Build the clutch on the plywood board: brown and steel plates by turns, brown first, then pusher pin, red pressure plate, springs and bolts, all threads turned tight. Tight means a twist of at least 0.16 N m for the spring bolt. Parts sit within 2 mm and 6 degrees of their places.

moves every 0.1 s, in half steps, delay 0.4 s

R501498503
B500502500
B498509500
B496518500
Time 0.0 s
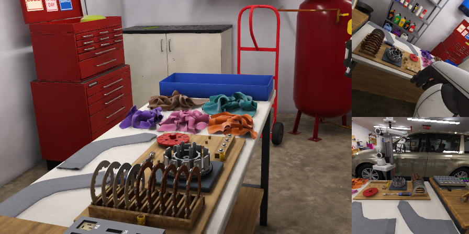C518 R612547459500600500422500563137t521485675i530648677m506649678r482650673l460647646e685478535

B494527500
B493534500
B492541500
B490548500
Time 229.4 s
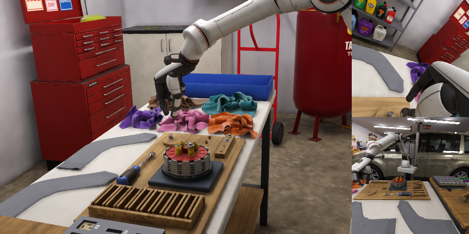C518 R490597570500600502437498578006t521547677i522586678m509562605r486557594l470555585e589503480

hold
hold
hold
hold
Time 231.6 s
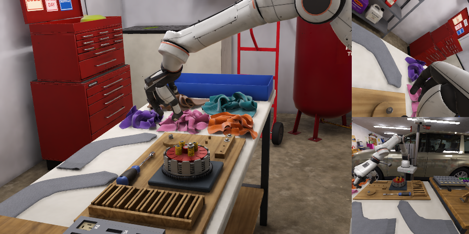C518 R488601567526594523439498579032t522529661i523602660m509562605r486557594l470555585e578509475

R495506493513500486500t500504500i500496500
R496506494514500485500i500498500
R495504493512502484500
R495508491511502486500t500503499
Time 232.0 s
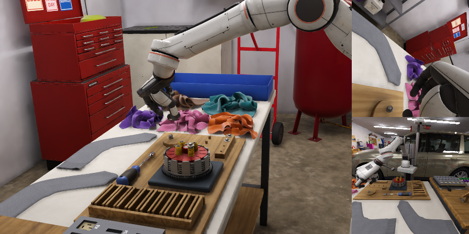C518 R488602566535589529439498579017t524538655i525591657m509562605r486557594l470555585e574512474

R496508494511500486500t500500499i500499499
R496506494511500486500t501503498i501496498m500500499r500500498l500500498
R496506494512502484500t500502500i499500500m500500501r500500499l500500499
R496506494513502486500t500502500i500498500m500501500
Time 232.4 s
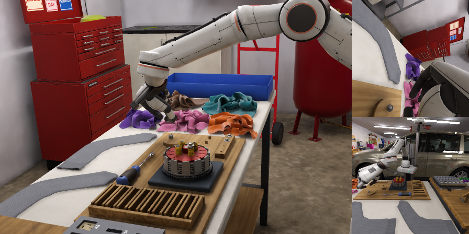C518 R486603565546580538440497580011t524543655i525587657m509562605r486557594l470555585e568519472

R496508494511500487500t500505499i500496499m500500497r500500497l500501498
R498510495511500487500t500501500i500501500m499500500r500500501l500500501
R500512496510502489500t500500501m500500502
R502514496506502492500
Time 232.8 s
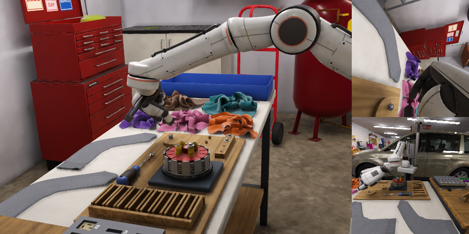C518 R486605564554572543440497580007t525545654i526585656m509562605r486557593l470555584e564524471

R504516500504500495500
R505520503
R507524503
R509520504
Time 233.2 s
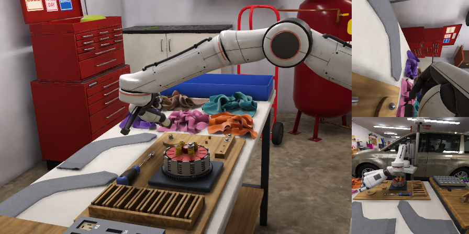C518 R485607563561563548441496580006t524547654i525586656m509562605r486557594l470555584e559532470

R511518505
R511516505500500500500
R511516505
R509512504
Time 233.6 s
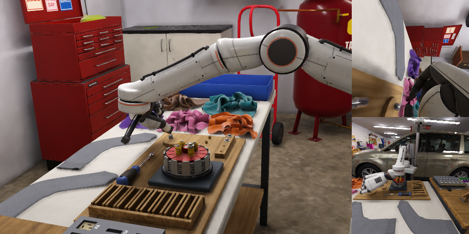C518 R486611564562562549441496580006t524547655i525587656m509562606r486557594l470555585e559533470

R509508504
R507504503
R505502503
R504500500
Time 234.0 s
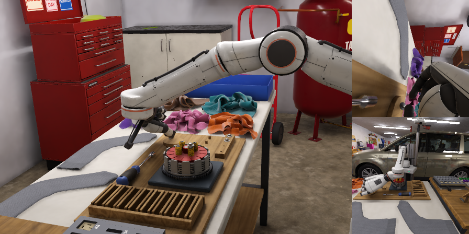C518 R488616565562561549441496580006t524547655i525587656m509562606r486557594l470555585e559534471

hold
hold
hold
R504500502
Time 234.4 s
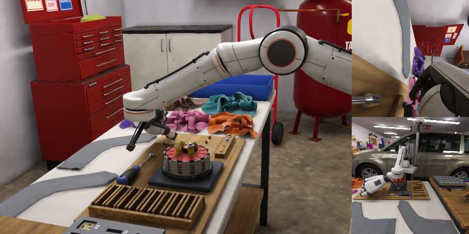C518 R488617566562561549440496580006t524547655i525587656m509562606r486557594l470555585e559534472

R507502503500502500500
R510506507
R510506507500502500500
R511506505
R509504504
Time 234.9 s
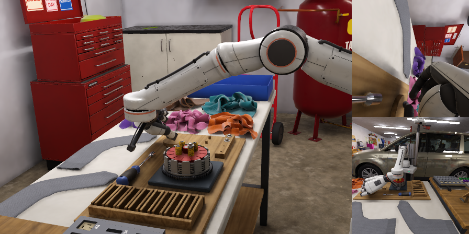C518 R489617566562561549441496581006t524547655i525587656m509562606r486557594l470555585e559534472

R507502503
R505500503
hold
hold
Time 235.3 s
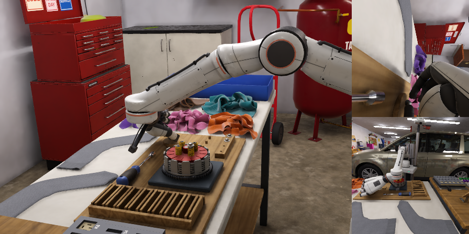C518 R491619567563561548442496581006t524547655i525587656m509562606r486557594l470555585e559534473

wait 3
R504498500
hold
R504498502
hold
hold
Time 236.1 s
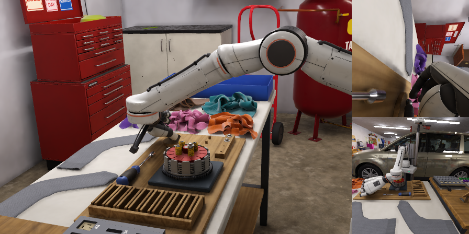C518 R491619567563561548442496581006t524547655i525587656m509562606r486557594l470555585e559534473

Rt500503500i500497500
Rt500505500i500495500
R503500499t500505500
Rt500504500i501495500
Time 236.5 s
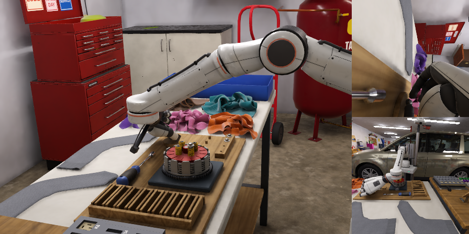C518 R491619568563561548442496581006t524547655i525587656m509562606r486557594l470555585e560534473

Rt500500499i500498499m500500499r500500499
Rt501502498i501495497m500500496r500500497l500500497
Rt501505497i501493496m500499495r500500496l501501496
Rm500500495r500500496
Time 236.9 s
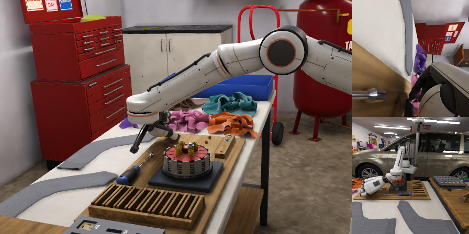C518 R491619567563561548442496581001t524551655i525584658m509562606r486557594l470555585e560534473

Rt501506498i501493497m500500495r500500496l501501496
Rm500500495r500500496
Rm500500496r499500496l501501497
Rm500500496r499501496l500501497
